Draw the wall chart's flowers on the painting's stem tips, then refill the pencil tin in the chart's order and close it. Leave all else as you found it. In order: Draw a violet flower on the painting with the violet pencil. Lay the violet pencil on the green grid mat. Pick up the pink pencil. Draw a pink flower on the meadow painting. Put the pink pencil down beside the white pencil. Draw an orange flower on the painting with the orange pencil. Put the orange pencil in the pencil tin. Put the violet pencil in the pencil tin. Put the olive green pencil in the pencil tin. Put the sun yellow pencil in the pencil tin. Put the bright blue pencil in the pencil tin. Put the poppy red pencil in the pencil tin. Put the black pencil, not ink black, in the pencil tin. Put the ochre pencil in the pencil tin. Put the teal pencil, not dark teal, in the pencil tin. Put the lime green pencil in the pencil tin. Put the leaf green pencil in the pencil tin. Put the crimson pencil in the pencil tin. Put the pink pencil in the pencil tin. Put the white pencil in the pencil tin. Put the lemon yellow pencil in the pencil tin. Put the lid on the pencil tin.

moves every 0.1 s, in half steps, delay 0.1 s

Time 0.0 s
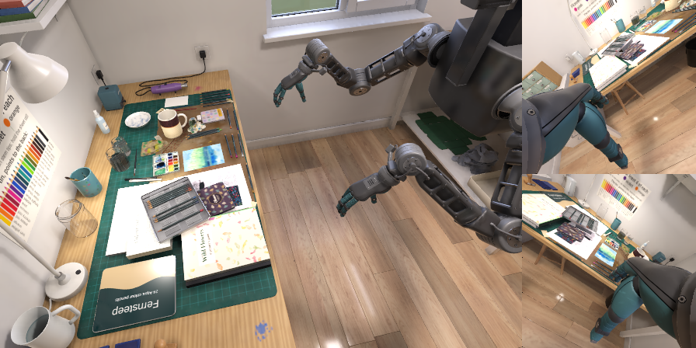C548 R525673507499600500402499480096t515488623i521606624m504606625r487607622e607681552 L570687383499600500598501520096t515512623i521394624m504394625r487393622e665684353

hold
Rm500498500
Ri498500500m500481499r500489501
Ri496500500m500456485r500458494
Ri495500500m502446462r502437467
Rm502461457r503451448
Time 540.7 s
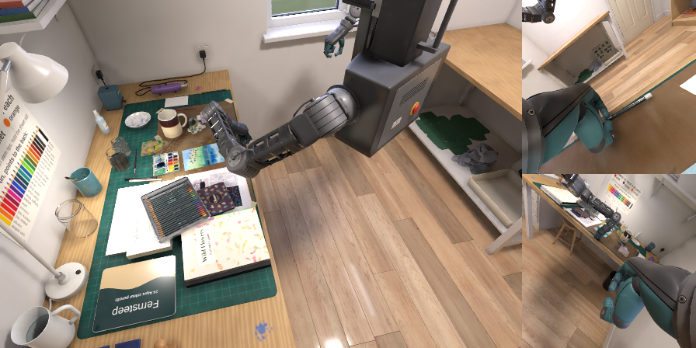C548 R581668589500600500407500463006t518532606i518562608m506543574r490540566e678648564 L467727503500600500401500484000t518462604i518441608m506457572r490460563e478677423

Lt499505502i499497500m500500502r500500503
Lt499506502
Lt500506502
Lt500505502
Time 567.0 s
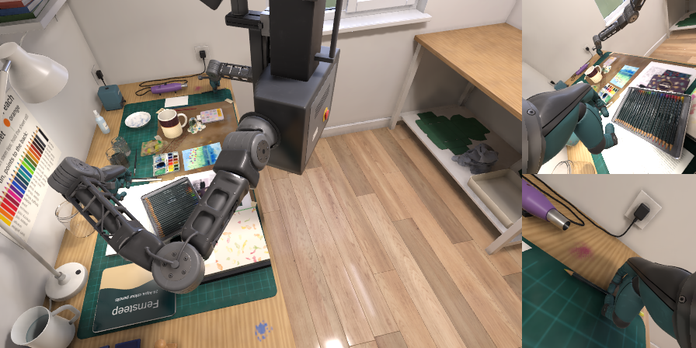C548 R422727619500600500478500598000t518537605i519555607m506544565r490541557e512673557 L387668387500600500492500400006t518468607i518437608m506456574r490460566e451642312

R499480496
R500458498t500505499m500501499r499501499
R498434502i500495498
R499418504
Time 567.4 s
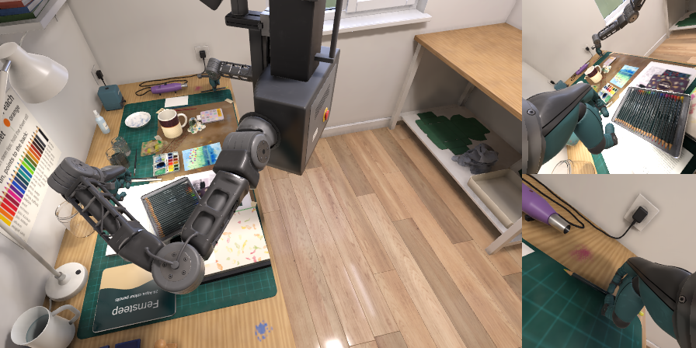C548 R422721618500600500478500598000t518537605i519555607m506545563r490543556e513672559 L387668386500600500492500400006t518468607i518437608m506456574r490460566e451642312

R498410502i501494497
R500406500
R500402500t501506497
R498410500
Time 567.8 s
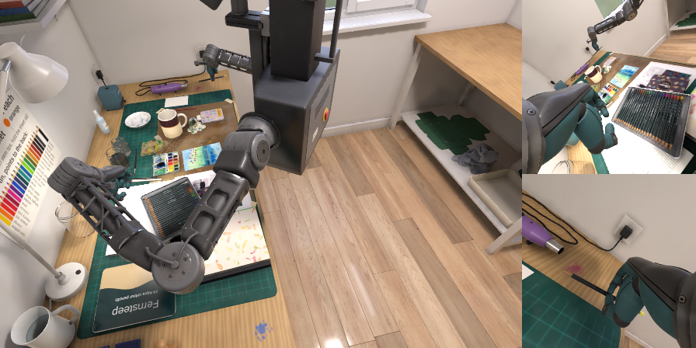C548 R422699619500600500478500598000t518537606i519554608m506545563r489543556e513667562 L387668386500600500492500400006t518468607i518437608m506456574r490460566e451642312

R498422500e492470513
R500440500
R500458500
R500478500
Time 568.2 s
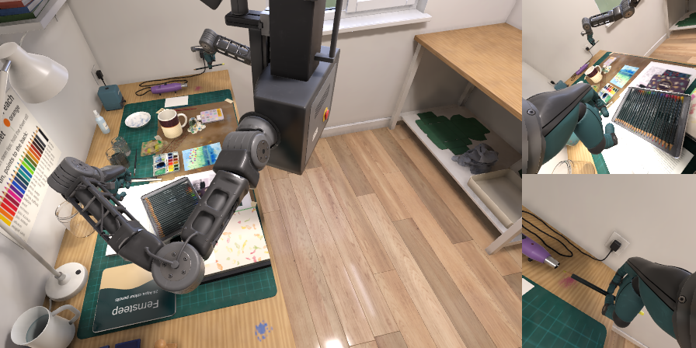C548 R422687619500600500478500598000t518537606i519554608m506545563r489543556e511662564 L387668386500600500492500400006t518468607i518437608m506456574r490460566e451642312

R500492500
R500498500
hold
hold
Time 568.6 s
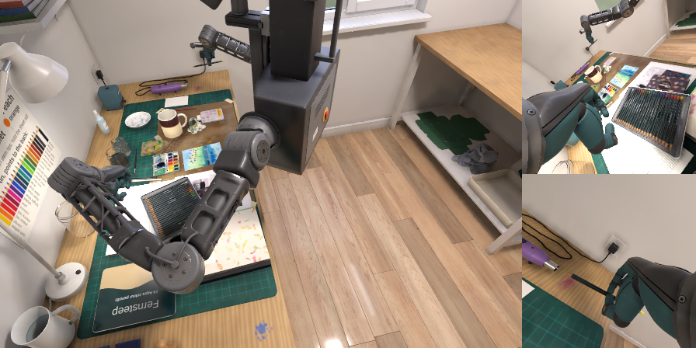C548 R422685619500600500478500598000t518537606i519554608m506545563r489543556e511661564 L387668386500600500492500400006t518468607i518437608m506456574r490460566e451642312

B500500501
B499499505
B498498511
B496497518
B494496524
